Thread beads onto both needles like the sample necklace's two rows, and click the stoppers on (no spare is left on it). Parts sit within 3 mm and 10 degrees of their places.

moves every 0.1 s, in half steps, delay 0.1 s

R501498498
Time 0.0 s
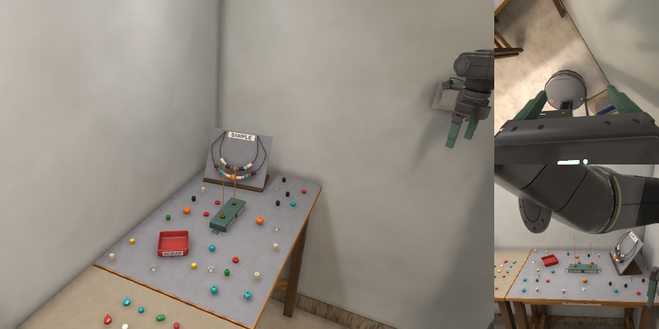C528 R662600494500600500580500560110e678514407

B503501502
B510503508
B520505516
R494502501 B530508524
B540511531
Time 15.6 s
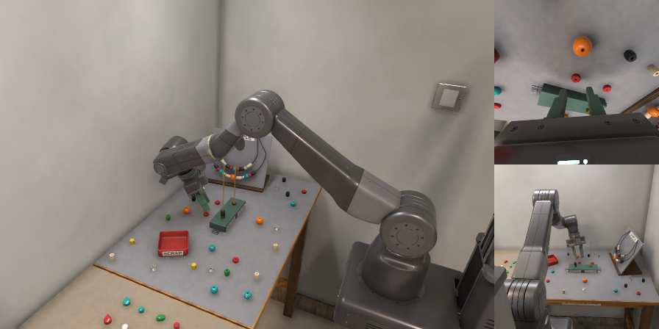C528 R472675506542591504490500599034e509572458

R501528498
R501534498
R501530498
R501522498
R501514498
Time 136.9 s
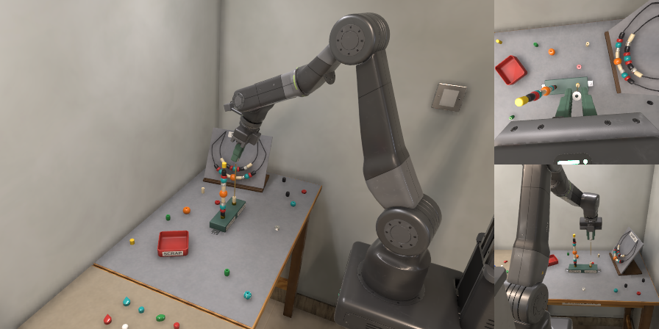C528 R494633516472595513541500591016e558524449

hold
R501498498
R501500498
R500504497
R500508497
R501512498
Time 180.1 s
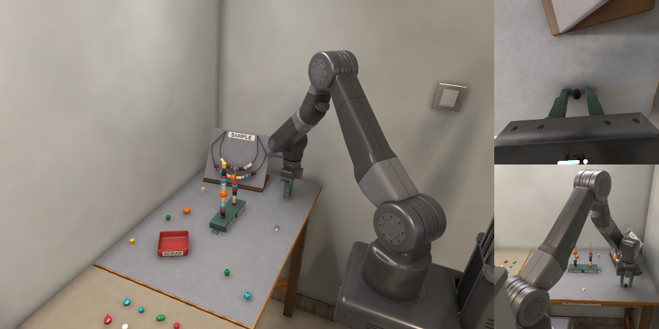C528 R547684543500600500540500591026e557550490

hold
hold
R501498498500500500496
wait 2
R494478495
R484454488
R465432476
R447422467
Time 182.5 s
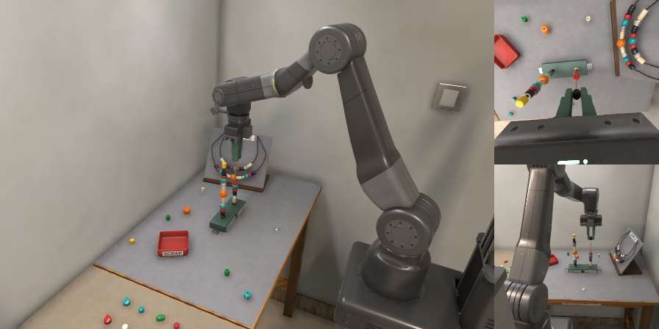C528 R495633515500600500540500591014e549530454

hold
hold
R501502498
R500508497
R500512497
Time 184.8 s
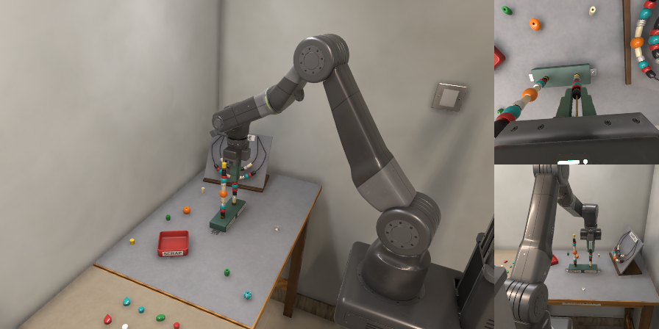C528 R495653515500600500540500591014e542537459

hold
hold
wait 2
R520498490
R541498479
R563508463
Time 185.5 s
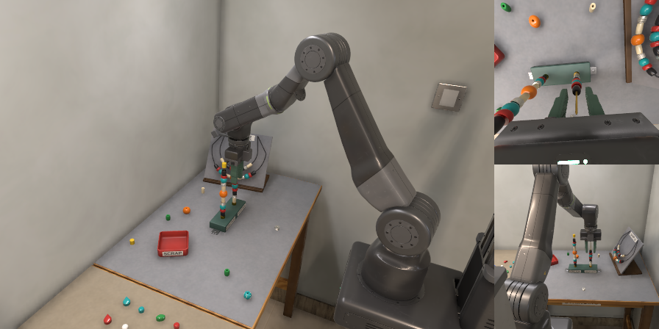C528 R498653514500600500540500591031e542536459

R579522452
R583536447
R579544445
R576550442
R573552440
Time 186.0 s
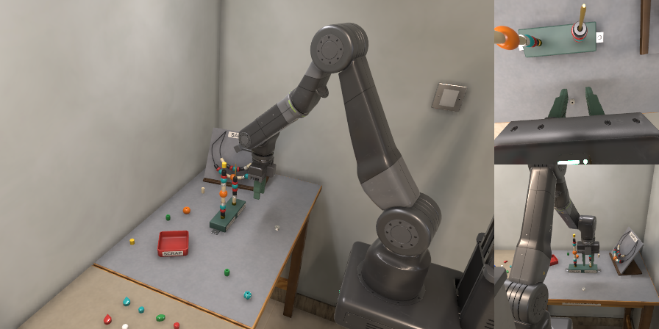C528 R518662502499600500540500591031e550530455

R567552445
R555550454
R536544469
R519536482
R508520493
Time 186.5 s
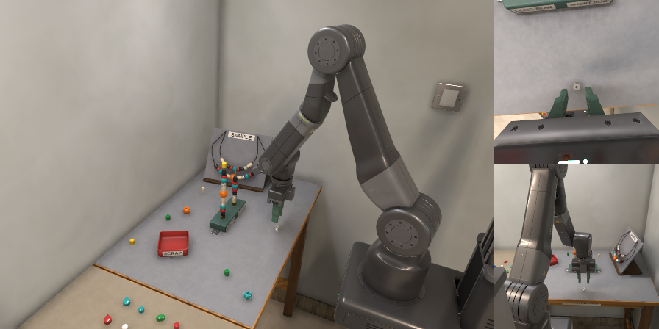C528 R531675490499600500540500591031e549531456

hold
hold
hold
R501512498
R500526500
R500534500
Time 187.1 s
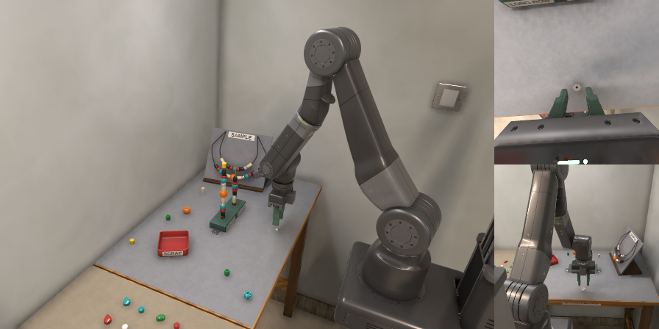C528 R532677490500600500540500591031e546533458

R500530500
R501522498
R501514498
hold
hold
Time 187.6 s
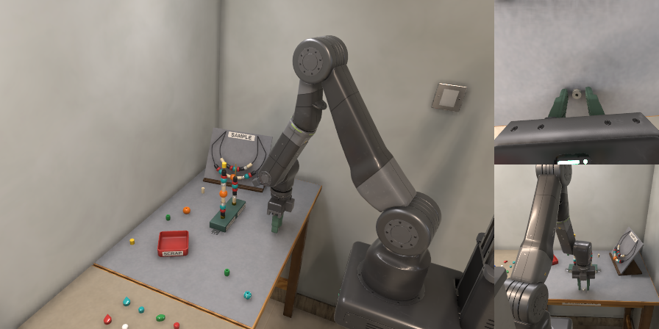C528 R532685490500600500540500591031e541538462

hold
R501498498500500500481
hold
hold
hold
hold
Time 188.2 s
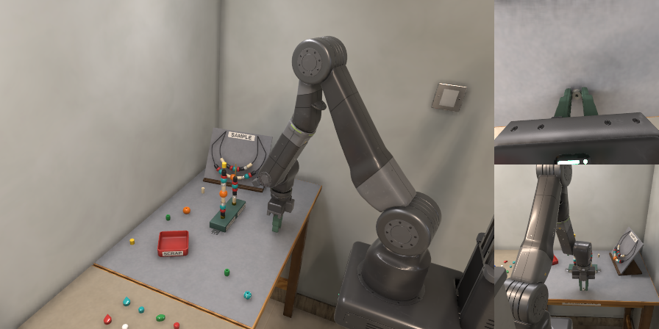C528 R532685490500600500540500591016e541539462

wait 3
R499480502
R494460505
R480438513
R466426522
R456418529
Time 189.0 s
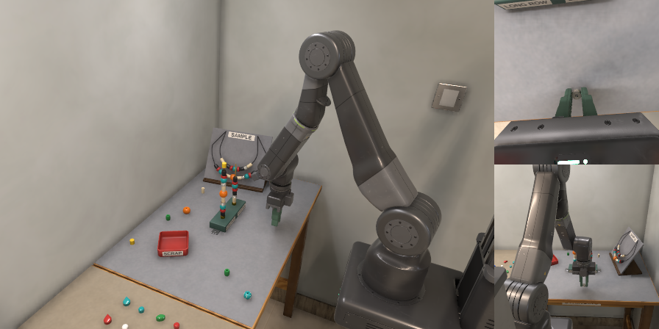C528 R530677492500600500540500591016e546534458

R453418532
R452418534
R452420534
R451420535
R448422536
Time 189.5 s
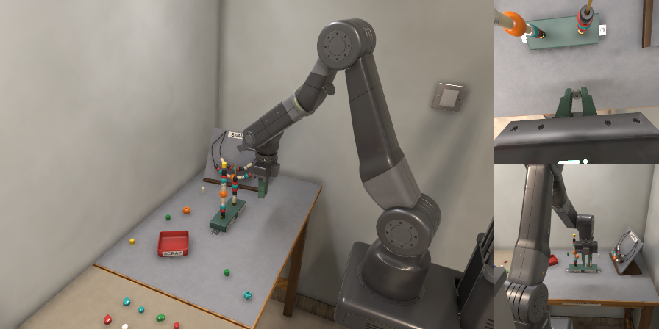C528 R517656500500600500540500591016e553527452

R445424539
R445430539
R445442539
R448456536
R456476529
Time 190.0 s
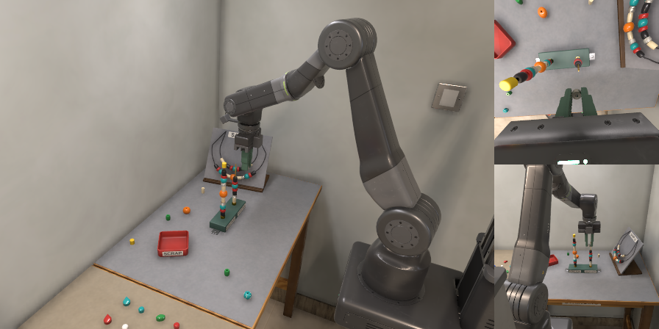C528 R502637511500600500540500591016e552527452

R470492520
R486498509
R496498502
hold
hold
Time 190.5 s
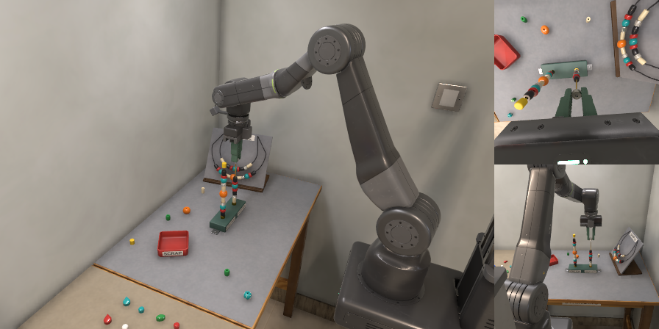C528 R495634516500600500540500591016e548531454

R501502498
R500506497
R500512497
R501514498
R501516498
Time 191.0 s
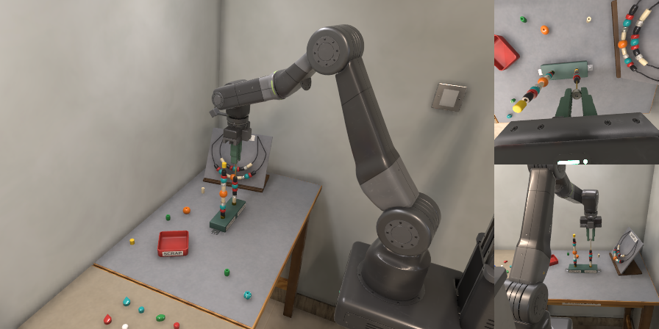C528 R495636515500600500540500591016e548531455

R501520498
R501534498
R501544498
R501542498
R502532497
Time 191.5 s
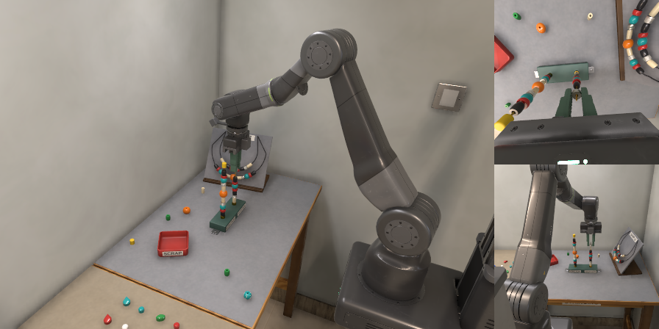C528 R495645516500600500540500591016e545534457

R502520497
R501512498
hold
hold
R501498498
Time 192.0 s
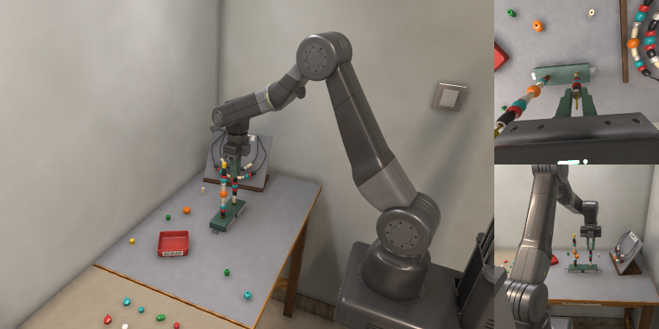C528 R495649515500600500540500591016e543536458

hold
R501498498500500500512
hold
hold
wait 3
R483500510
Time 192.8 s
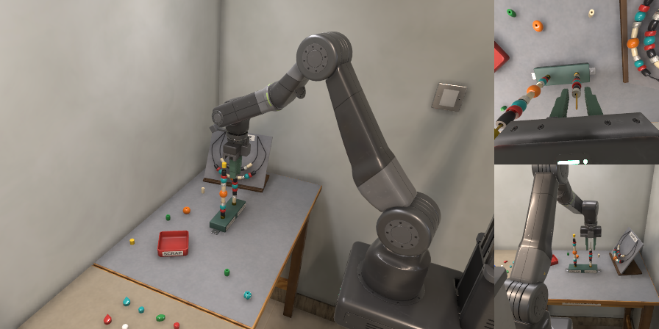C528 R495649515500600500540500591028e543536458

R463500522
R446512542500500503500
R437524557502500507500
R437538567506500509500
R440546570508500513500
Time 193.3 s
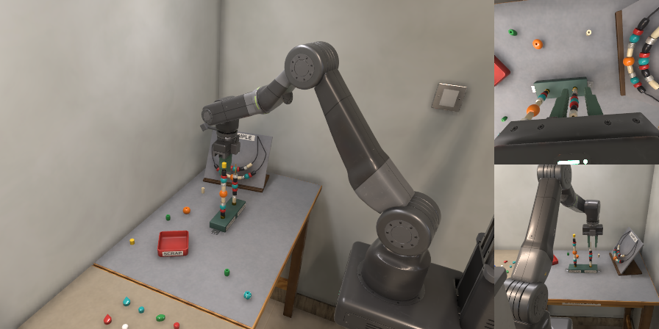C528 R484652524498600500540501591028e536544464

R441552568508500516500
R442556564506500515500
R447560547506500512500
R456562532506502509500
R471552516504500508500
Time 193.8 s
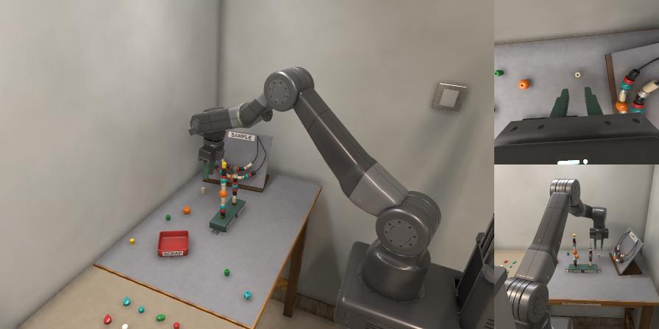C528 R468666541487599505540501592028e527562475

R486538505502500504500
R498518499
R501506498
R501498498
hold
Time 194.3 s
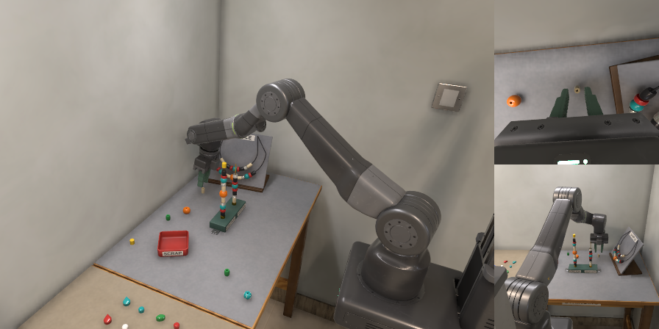C528 R464675543484598507541500591028e523569477

R501500498
R501512498
R500526497
R500532497
R501530498
R501522498
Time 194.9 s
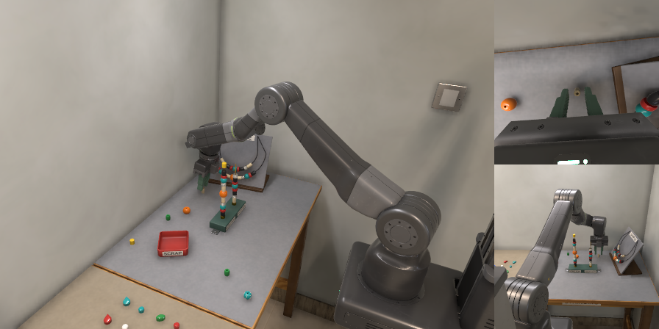C528 R464680543484598507541500591028e522571478

R501514498
hold
R501500498
hold
hold
R501498498500500500481
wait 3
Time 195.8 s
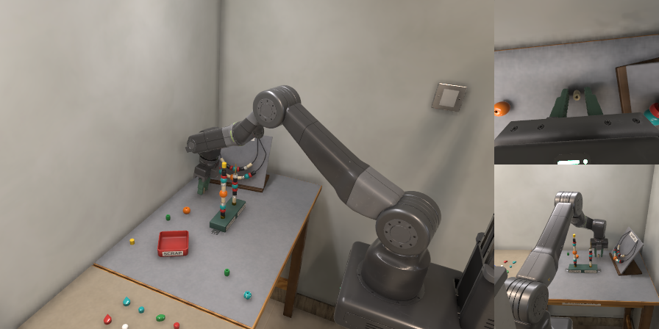C528 R464684543484598507541501591028e521574479

hold
hold
hold
hold
R502474497
R505448496
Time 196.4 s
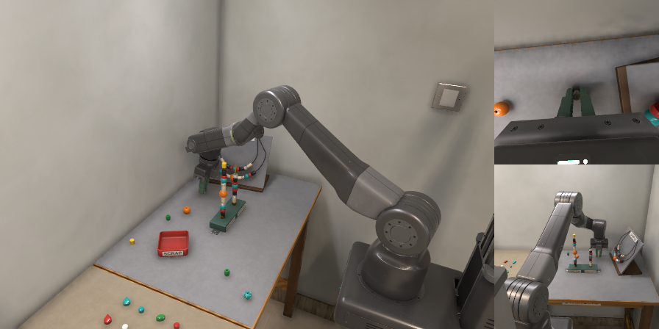C528 R464684543484599506541501591012e521574479

R519420492
R535406484
R549400472
R556406462
R557410455
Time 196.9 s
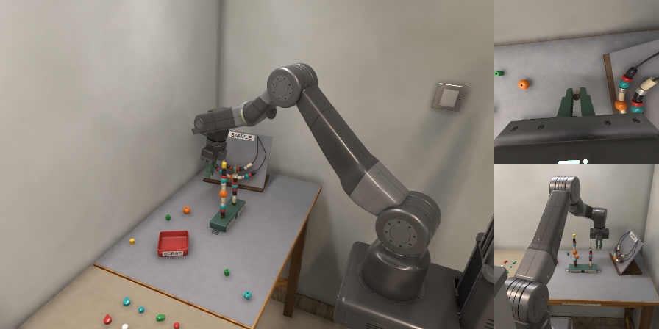C528 R472662539484598507541500591012e529557474

R556410449
R552412444
R550416440
R551428439
R551444439
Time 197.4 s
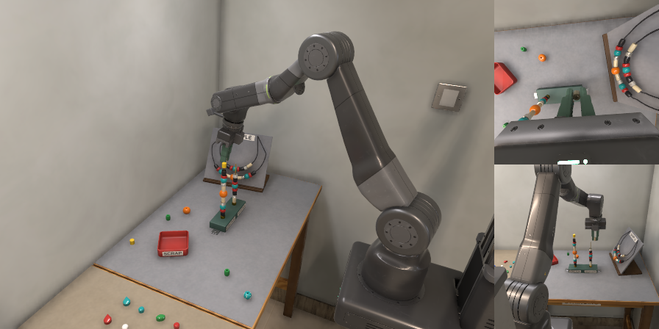C528 R486639525484598507541500591012e545536460

R544468448
R532488464
R519498482
hold
hold
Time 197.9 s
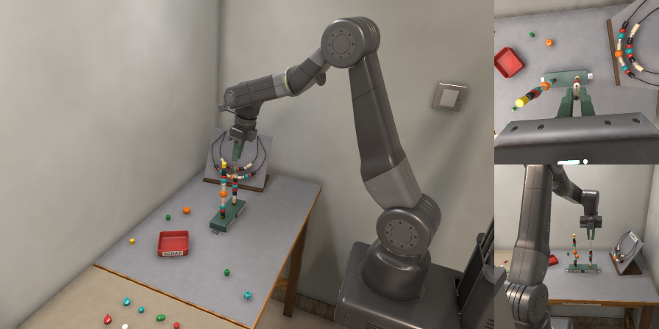C528 R495633516484598507541500591012e554526451

hold
hold
R501502498
R500506497
R500510497
R501512498
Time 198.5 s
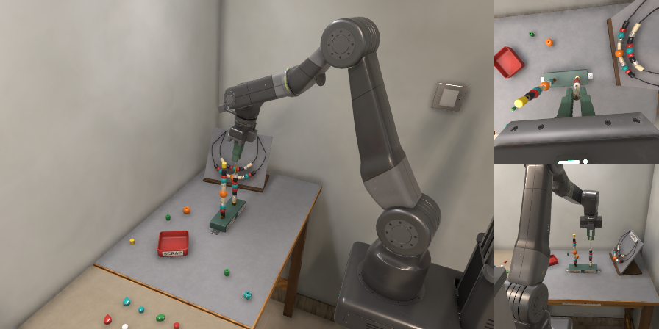C528 R495634516484598507541501591012e554527451

R501514498
R501520498
R501530498
R501536498
R501532498
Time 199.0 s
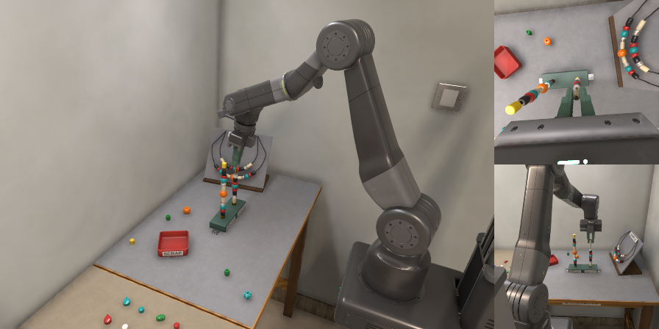C528 R495639516484598507541501591012e552528453

R501522498
R501512498
R501506498
R502502497
hold
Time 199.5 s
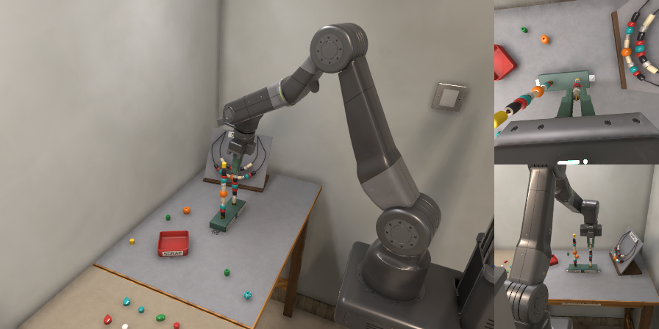C528 R495645516484598507541501591012e550530455

R501498498
hold
R501498498502500501516
hold
R501498498500500500500
hold
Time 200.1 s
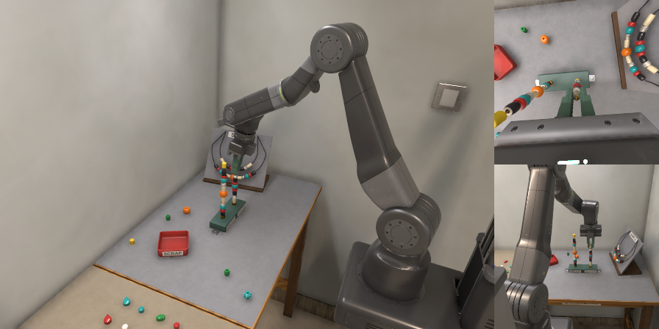C528 R495645516484598507541500591012e550530455

hold
hold
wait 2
R481492506
R456486509
R428486503
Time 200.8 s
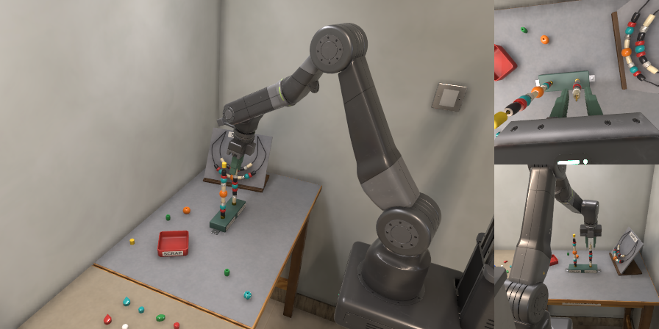C528 R493645516484598507541500591028e549531455

R408488488
R401498465
R405508446
R412518434
R416524429
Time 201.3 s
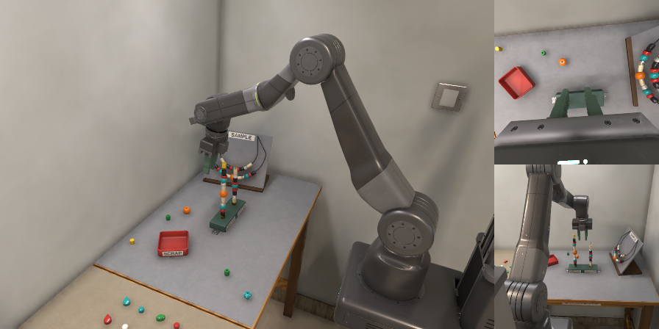C528 R470644511484599507541500591028e537537453

R421532425
R424534425
R425538426
R424540428
R425542431
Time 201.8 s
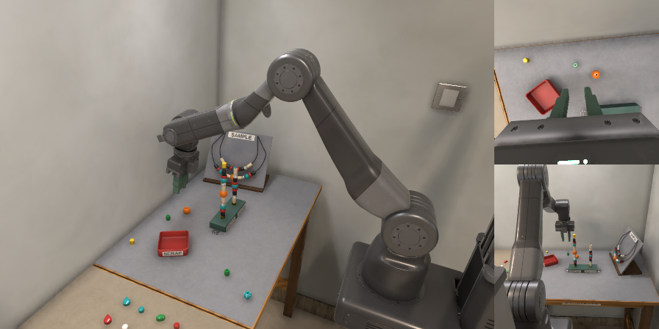C528 R449653491484599507541500591028e524545445

R425544431
R425548433
R426550439
R433548449
R443542459
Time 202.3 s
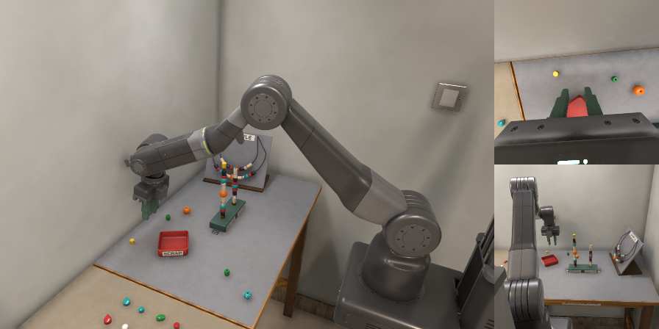C528 R428665473484599507541500591028e510559436

R460534473
R475528484
R486520492
R492514494
hold
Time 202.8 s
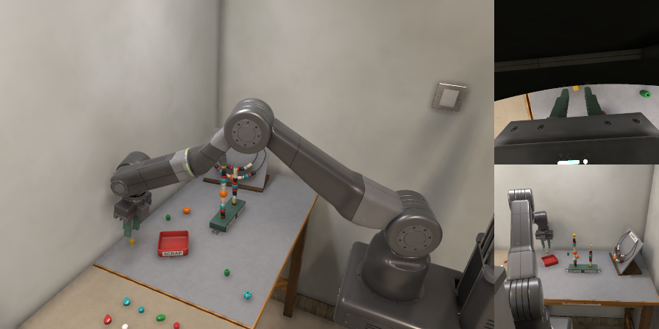C528 R418675466484598507541500591028e502570433

R500500500
hold
hold
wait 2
R503498502
hold
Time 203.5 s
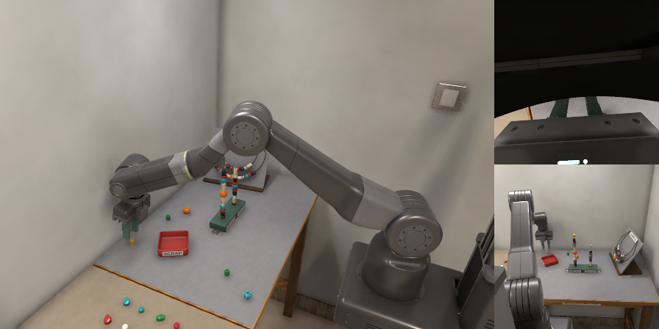C528 R417676466484598507541500591028e502571433

hold
hold
R502512501
R502528501
R502534501
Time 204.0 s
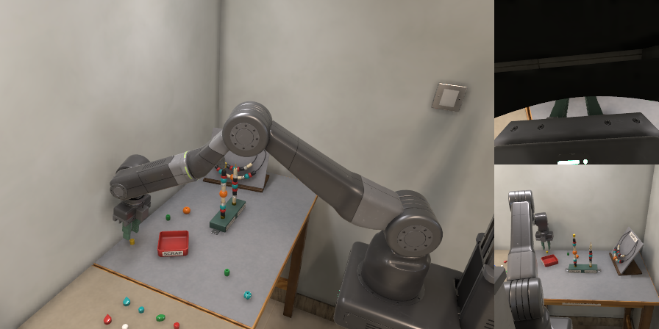C528 R417678466484598507541500591028e501572433

R500530500
R501522498
R503514500
R503506500
hold
